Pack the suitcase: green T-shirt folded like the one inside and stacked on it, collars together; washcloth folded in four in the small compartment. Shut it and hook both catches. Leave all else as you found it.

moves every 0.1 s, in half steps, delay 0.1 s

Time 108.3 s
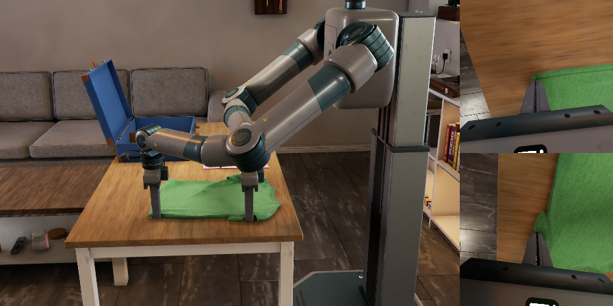C518 R508673607500600508498492600003e505599686 L436673617499600506498494600003e508601567

R500464524492500500500 L502476516494500500500
R502456526490500500500e475486546 L502470516494500502500
R502458528488500500500 L502470516492500502500
R502462528488500500500 L502474516490500504500
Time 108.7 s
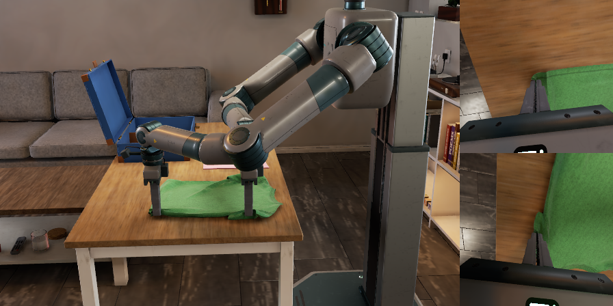C518 R508669610500600505498495600003e502598691 L435671619499600504498496600003e507600568

R502466530486500500500 L502478518488500504500
R502468532486500500500 L502480518486500504500
R502468532486500500500 L502480518486500504500
R502470532486500500500 L502480520486500504500
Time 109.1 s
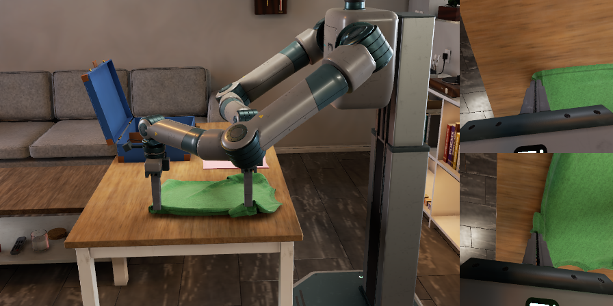C518 R508663614500600497498503600003e499597700 L436667621497600498498502600003e505599570

R502474534484500498500 L502484520484500506500
R503478538480500498500 L502488522482498506500
R503482542478500500500 L504490524480498508500
R501484546478500500500 L502490526478498508500
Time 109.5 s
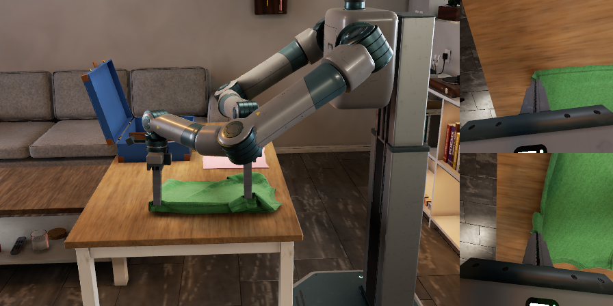C518 R508659619500599489499511599003e498598711 L436665624495599490498510600003e503598574

R501484544478500500500 L502488526478498508500
R501486544476500500500 L502490526478498508500e481484548
R501494542474500500500 L502494524478498508500e483488550
R501504540474500500500 L502500524476498508500
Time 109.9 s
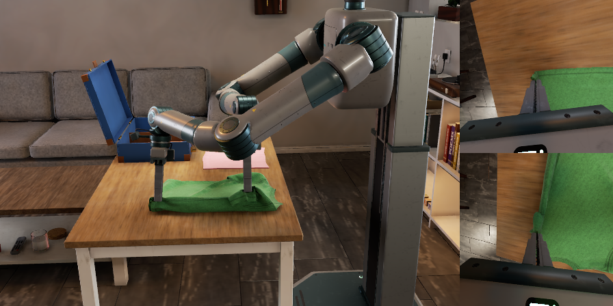C518 R508657626500597477499523597003e499600726 L436664628491597479496521598003e501597581

R503510540474500500500 L504504522476498508500
R501512540472500500500 L502506522474496510500
R501514540472500500500 L502506522474496510500
R501516538472500500500 L504506522474496510500
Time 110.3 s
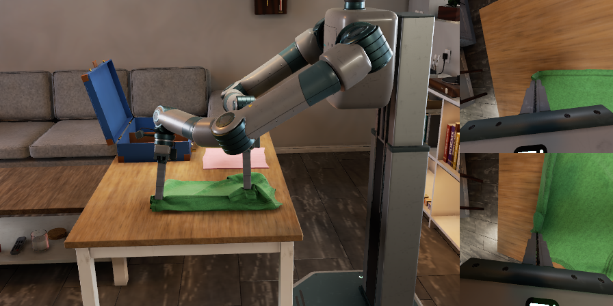C518 R508658633500593463499537593003e504604742 L436664631488593466494533594003e499596589

R501522536472500500500 L502508520476496508500
R504528534474500500500e553516589 L504512518478496508500
R502532534476500500500 L504514516478496508500
R502534532476500500500 L502514514480496508500
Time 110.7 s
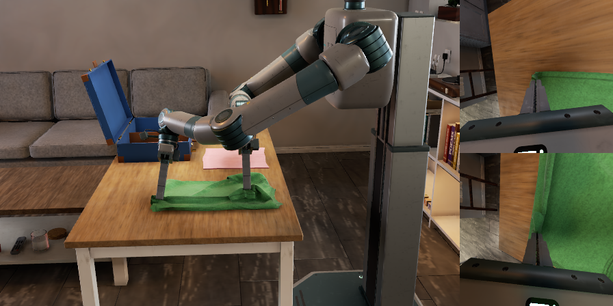C518 R508661638501586449499551586003e513608757 L436666635485587453490545588003e498596599

R502538532476500500500 L502514514480496508500
R502536532478500500500 L502512514480496508500
R502524524484500500500
hold
